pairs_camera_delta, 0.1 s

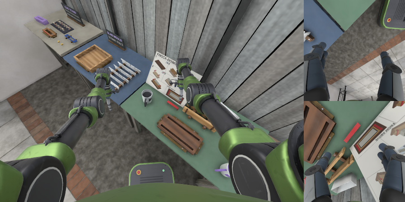R 205 -67 977, 0 51 86, -8 -85 51, 117, tips 0 -68 146, 12 66 147, -12 66 147. L -309 -3 975, 0 51 86, 5 86 -51, 126, tips 0 75 145, 12 -74 147, -12 -74 147. Base. Camera 1824, 0 -51 -86

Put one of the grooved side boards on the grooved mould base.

R: position x=+14 y=+7 z=+9 rotation rx=+0.4 ry=-4.5 rz=-6.6 grip=-16 thumb thumb_x=+0 thumb_y=+10 thumb_z=-1 index index_x=+0 index_y=-10 index_z=-1 middle middle_x=+0 middle_y=-10 middle_z=-1 | L: position x=-8 y=-2 z=+4 rotation rx=+1.4 ry=+3.3 rz=+7.4
